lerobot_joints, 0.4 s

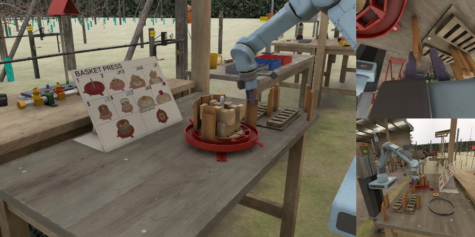R joints 35 44 27 91 -52 70 -56, 563 -203 920, -15 -14 -98, 67 -74 0, 27. Torso joints 506. Base. Camera 93 908 1256, 56 -76 -32, -81 -59 -1
{"j1.pos": 35.1, "j2.pos": 43.8, "j3.pos": 26.6, "j4.pos": 91.2, "j5.pos": -52.4, "j6.pos": 70.3, "j7.pos": -55.8, "grip.pos": 37, "t1.pos": 505.7, "forward.pos": 0.0, "left.pos": 0.0, "turn_left.pos": 0.0}

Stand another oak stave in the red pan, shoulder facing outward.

{"j1.pos": 35.1, "j2.pos": 43.8, "j3.pos": 26.6, "j4.pos": 91.3, "j5.pos": -52.4, "j6.pos": 70.3, "j7.pos": -55.8, "grip.pos": 0, "t1.pos": 505.7, "forward.pos": 0.0, "left.pos": 0.1, "turn_left.pos": 0.0}
